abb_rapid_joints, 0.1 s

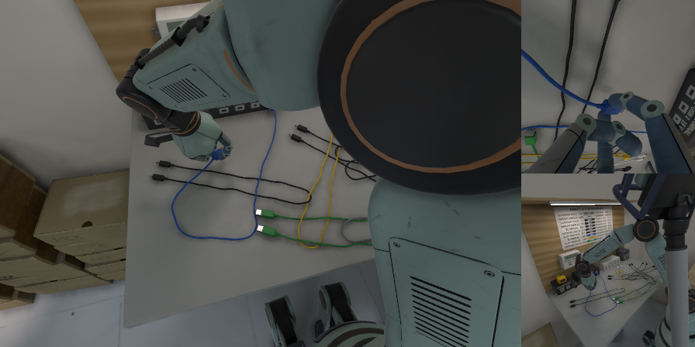R joints -35 14 100 -30 58 88, 437 200 906, 20 -24 -95, 76 -57 31, 20, tips 0 28 102, 13 2 145, -13 1 145. Torso joints 133. Base. Head -15 56. Camera 55 192 1371, 54 -14 -83, -26 -97 0
MoveAbsJ [-34.5,14.2,99.6,-29.8,58.0,88.0], vmax, fine, tool0;
g_MoveTo 20.3;
Set_thumb [0.0,28.1,102.3];
Set_index [13.4,1.6,145.0];
Set_middle [-12.7,1.2,144.6];
Set_torso [133.2];
Set_base [0.0,0.0,0.0];
Set_head [-14.9,55.9];

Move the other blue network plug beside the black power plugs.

MoveAbsJ [-35.2,11.0,102.7,-24.9,53.6,71.5], vmax, fine, tool0;
g_MoveTo 5.7;
Set_index [-7.4,-2.6,133.7];
Set_middle [8.0,-1.4,133.8];
Set_base [0.1,0.0,0.0];
